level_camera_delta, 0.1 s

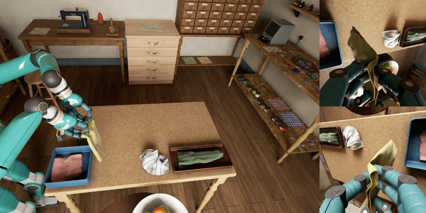R -283 674 515, 44 87 23, -88 47 -11, 0, tips 0 -7 146, 12 6 148, -12 5 147. L -291 675 594, 48 87 -13, 88 -47 12, 0, tips 0 7 146, 12 -4 147, -12 -5 148. Base. Camera 1000, 5 69 72, 100 -7 0

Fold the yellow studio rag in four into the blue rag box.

R500500500500500500500t500524486i500481490m500483492 L500500501500500500501t500476486i500519490m500519491 B503492506
